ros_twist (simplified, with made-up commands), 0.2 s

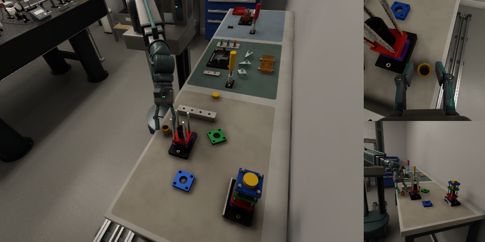R 627 356 36, 66 22 -72, 32 -95 0, 47. Camera 1010 624 572, -59 -30 -75, -37 93 -8

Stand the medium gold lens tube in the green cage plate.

twist: {linear: {x: 0.001, y: 0.001, z: -0.008}, angular: {x: 0.00, y: 0.00, z: 0.00}}
gripper: {position: 0.047}
